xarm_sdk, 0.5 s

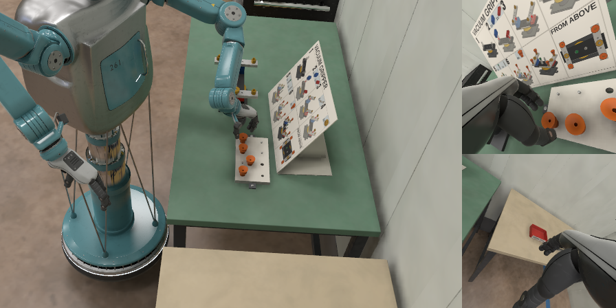R 338 -455 1153, 0 0 -100, 100 0 0, 96, tips 15 -12 123, 21 106 124, 4 106 125. L 479 183 916, 0 0 -100, -37 -93 0, 48, tips 15 -15 124, 21 -78 126, 4 -79 126. Base. Camera 973 -1061 2198, -27 63 -72, 88 47 8
right.set_servo_cartesian([338.4, -455.3, 1153.2, 179.9, 0.0, 90.0])
right.set_gripper_position(850)
right.move_thumb(15.0, -12.0, 123.1)
right.move_index(21.2, 105.6, 124.3)
right.move_middle(4.0, 106.3, 125.3)
left.set_servo_cartesian([478.6, 182.9, 916.2, -179.8, 0.1, -21.6])
left.set_gripper_position(425)
left.move_thumb(15.3, -15.3, 124.5)
left.move_index(20.7, -77.8, 125.6)
left.move_middle(4.2, -78.8, 125.5)
base.move(0.0, 0.0, 0.0)

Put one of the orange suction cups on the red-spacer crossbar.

right.set_servo_cartesian([338.4, -455.2, 1153.1, 179.9, 0.0, 90.0])
left.set_servo_cartesian([478.7, 182.6, 892.8, -179.9, 0.0, -21.6])
left.set_gripper_position(169)
left.move_thumb(15.4, -29.8, 124.5)
left.move_index(20.7, -64.0, 125.7)
left.move_middle(4.2, -65.9, 125.1)
base.move(-0.1, 0.2, 0.0)
